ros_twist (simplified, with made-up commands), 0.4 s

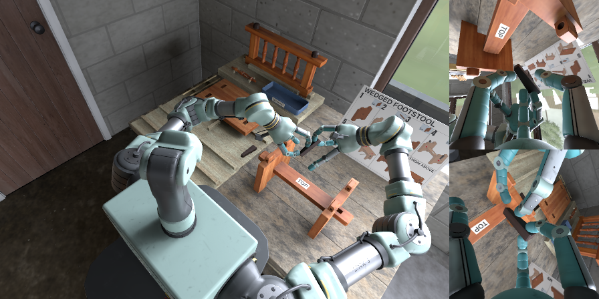R 589 -24 1081, -13 72 -68, 90 37 22, 70, tips 0 -102 136, 14 4 143, -13 4 142. L 546 14 1067, 47 -53 -70, 53 81 -26, 36, tips 0 29 147, 20 -13 146, -21 -14 146. Base. Camera -78 -211 1790, 46 43 -78, 70 -71 2

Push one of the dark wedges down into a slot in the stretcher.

right_twist: {linear: {x: -0.022, y: -0.122, z: 0.042}, angular: {x: 0.10, y: -0.43, z: 0.30}}
right_gripper: {position: 0.055}
right_thumb: {thumb_x: 0.000, thumb_y: 0.000, thumb_z: 0.000}
right_index: {index_x: 0.000, index_y: 0.000, index_z: 0.000}
right_middle: {middle_x: 0.000, middle_y: 0.000, middle_z: 0.000}
left_twist: {linear: {x: -0.043, y: 0.045, z: 0.039}, angular: {x: -0.01, y: 0.12, z: -0.58}}
left_gripper: {position: 0.044}
left_thumb: {thumb_x: 0.000, thumb_y: 0.000, thumb_z: 0.000}
left_index: {index_x: 0.003, index_y: 0.000, index_z: -0.001}
left_middle: {middle_x: 0.004, middle_y: 0.001, middle_z: 0.000}
cmd_vel: {linear: {x: 0.000, y: 0.000}, angular: {z: 0.000}}
